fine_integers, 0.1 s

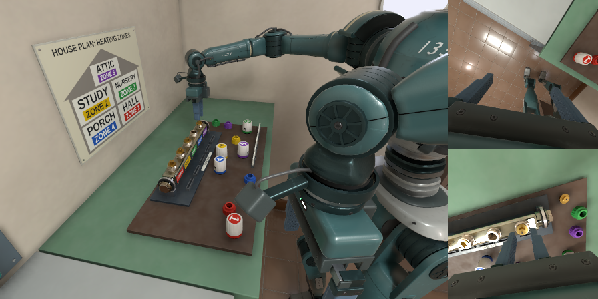R 529 -417 132, -1 1 -100, -32 -95 -1, 27. L 370 270 236, 0 0 -100, 0 -100 0, 110. Base. Camera 488 437 520, -6 -84 -54, -100 7 0
52942,-41656,13226,-30940,5014,125,2737,36956,27005,23582,-31414,1,5,11000,0,0,0

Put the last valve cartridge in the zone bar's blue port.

52690,-43573,14126,-30050,8876,109,2737,36961,26997,23575,-31411,3,5,11000,-3,-5,0
